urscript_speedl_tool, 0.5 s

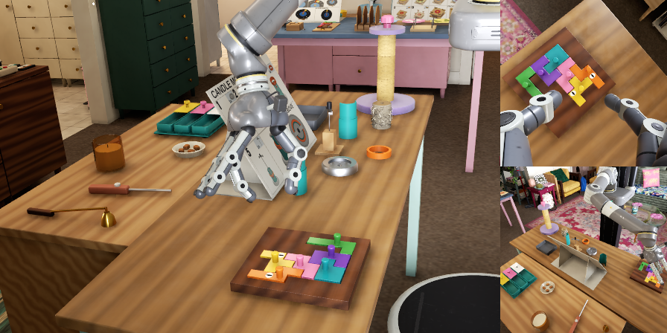R 8 444 973, 11 90 -42, -91 -8 -42, 60, tips 0 -43 176, 30 125 157, 0 40 178, -30 123 158. Base. Camera 613, -2 38 92, 100 6 0

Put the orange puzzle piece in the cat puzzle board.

halt
